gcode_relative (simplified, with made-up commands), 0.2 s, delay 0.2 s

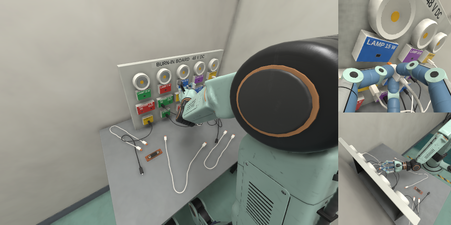R 524 -241 1046, 76 -65 1, -65 -76 -1, 6, tips 0 -10 143, 11 5 144, -11 4 144. Base. Head -31 39. Camera 75 165 1344, 66 -41 -63, -52 -85 0

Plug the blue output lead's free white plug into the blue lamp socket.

G91 G1 X1.9 Y0.5 Z-0.6 A0.0 B0.0 C0.0 S0.0
M100 (middle) 0.0 1.0 0.0
